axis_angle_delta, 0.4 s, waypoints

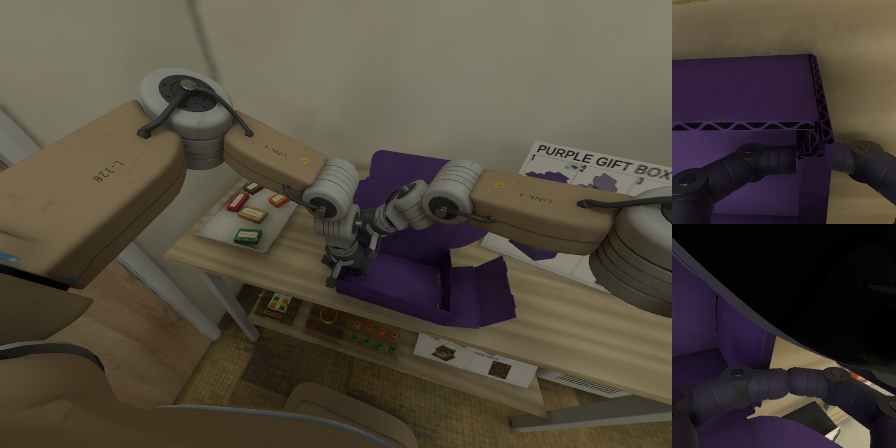R 486 127 79, 22 58 -78, -16 81 56, 0, tips 0 -4 126, 0 8 129. L 417 98 16, 20 -9 -98, 2 100 -8, 5, tips 0 25 130, 0 3 126. Base. Head 19 45. Camera 102 26 519, 67 23 -71, 33 -94 0

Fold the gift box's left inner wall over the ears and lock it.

right position: -0.1 -0.2 -1.0; rotation: -0.43 0.90 0.05 0.7; thumb: 0.0 0.0 0.1; index: 0.0 -1.2 -0.4
left position: -0.1 -0.1 -0.8; rotation: -0.37 0.93 0.00 0.6; gripper: 0.0; thumb: 0.0 -0.7 -0.1; index: 0.0 0.9 -0.5
base: 0.0 0.0 0.0
head: -0.1 0.0
